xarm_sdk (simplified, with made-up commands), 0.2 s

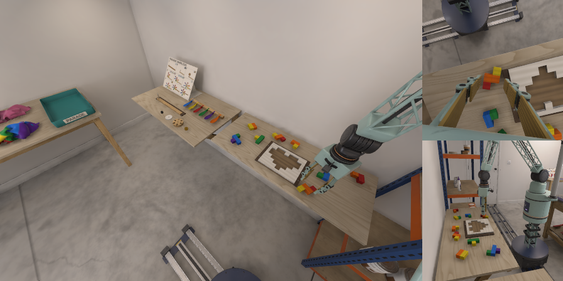R 656 130 74, -1 0 -100, 37 93 0, 71. Base. Camera 37 265 790, 49 47 -74, 69 -72 0
arm.set_servo_cartesian([655.9, 129.6, 73.7, -179.8, -0.5, 158.3])
arm.set_gripper_position(341)
base.move(0.0, 0.0, 0.0)

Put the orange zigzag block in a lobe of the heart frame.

arm.set_servo_cartesian([655.6, 129.4, 71.8, -180.0, -0.1, 158.3])
base.move(0.1, 0.0, 0.0)
